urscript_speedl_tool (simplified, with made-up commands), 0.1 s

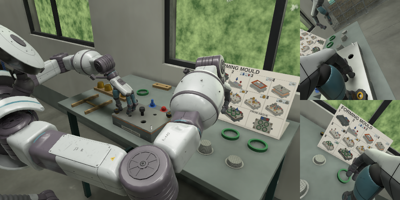R 266 475 849, 0 100 0, 72 0 70, 42, tips 21 27 153, 34 89 155, 9 89 155. L -146 564 1053, 1 100 -1, -88 1 47, 34, tips 18 -30 153, 33 -84 155, 9 -84 154. Base. Camera 1511, -1 44 90, 100 3 0

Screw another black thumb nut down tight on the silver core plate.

right: speedl(in_tool([0.000, 0.000, 0.000, 0.00, 0.00, 0.00]), a=5)
right: rq_move(166)
right: set_thumb([0.000, 0.000, 0.000])
right: set_index([0.000, 0.000, 0.000])
right: set_middle([0.000, 0.000, 0.000])
left: speedl(in_tool([0.093, -0.004, 0.002, -0.01, 0.02, -0.02]), a=5)
left: rq_move(188)
left: set_thumb([0.000, 0.000, 0.000])
left: set_index([0.000, 0.000, 0.000])
left: set_middle([0.000, 0.000, 0.000])
set_base([0.000, 0.000, 0.00])
